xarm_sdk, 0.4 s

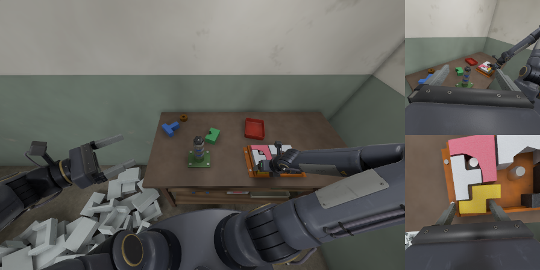R 312 -367 43, 33 -3 -95, -19 -98 -4, 80. L 316 175 348, 45 -88 -13, -88 -46 10, 110. Camera 46 -13 701, 63 -10 -77, -17 -99 0
right.set_servo_cartesian([312.0, -367.3, 43.3, -177.8, -18.9, -11.8])
right.set_gripper_position(617)
left.set_servo_cartesian([316.4, 174.9, 347.8, 141.4, -80.7, -24.1])
left.set_gripper_position(850)

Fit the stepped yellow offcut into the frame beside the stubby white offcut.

right.set_servo_cartesian([314.9, -359.3, 43.4, -177.2, -18.9, -12.0])
left.set_servo_cartesian([316.4, 174.7, 347.8, 141.4, -80.8, -24.1])
